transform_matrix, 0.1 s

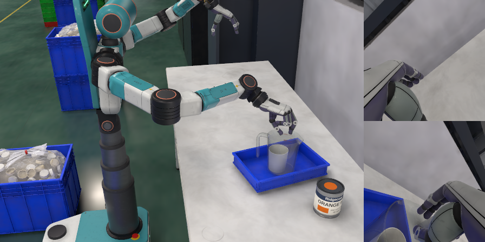R 690 -408 185, 20 -27 -94, 89 -36 29, 19, tips 15 31 122, 24 65 123, 7 65 122, -9 32 78, -18 32 70. L 577 199 393, 0 0 -100, -100 0 0, 93, tips 15 10 122, 21 -103 119, 4 -105 123, -13 -106 119, -28 -102 98. Camera 239 -1602 895, 5 88 -47, 100 -8 -4
right matrix: 0.419 0.885 0.201 0.690 0.893 -0.362 -0.266 -0.408 -0.162 0.291 -0.943 0.185; gripper: 0.019; thumb: 0.015 0.031 0.122; index: 0.024 0.065 0.123; middle: 0.007 0.065 0.122; ring: -0.009 0.032 0.078; little: -0.018 0.032 0.070
left matrix: 0.002 -1.000 -0.002 0.577 -1.000 -0.002 0.000 0.199 0.000 0.002 -1.000 0.393; gripper: 0.093; thumb: 0.015 0.010 0.122; index: 0.021 -0.103 0.119; middle: 0.004 -0.105 0.123; ring: -0.013 -0.106 0.119; little: -0.028 -0.102 0.098

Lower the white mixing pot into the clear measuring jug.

right matrix: 0.418 0.887 0.195 0.655 0.893 -0.363 -0.264 -0.395 -0.163 0.284 -0.945 0.212; gripper: 0.038; thumb: 0.015 0.019 0.122; index: 0.024 0.076 0.123; middle: 0.007 0.076 0.122; little: -0.018 0.032 0.071
left matrix: 0.002 -1.000 -0.001 0.577 -1.000 -0.002 -0.001 0.199 0.001 0.001 -1.000 0.394
